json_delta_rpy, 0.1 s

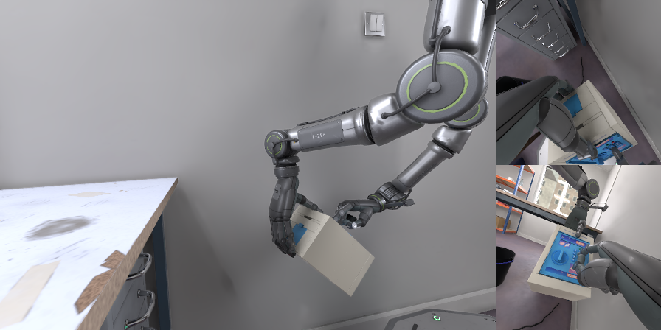R 384 -13 512, 10 62 -77, 51 64 58, 0, tips 39 93 113, 35 132 144, 6 48 76, -12 45 70, -26 45 65. L 437 149 570, -30 -59 -75, -34 -67 66, 114, tips 18 9 147, 25 -131 143, 4 -129 148, -16 -129 143, -33 -124 122. Camera 75 712 799, 71 -70 -7, -70 -71 -5

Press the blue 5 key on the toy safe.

{"right": {"position": {"x": -0.5, "y": -1.5, "z": 1.7}}, "left": {"grip": 0.92}}
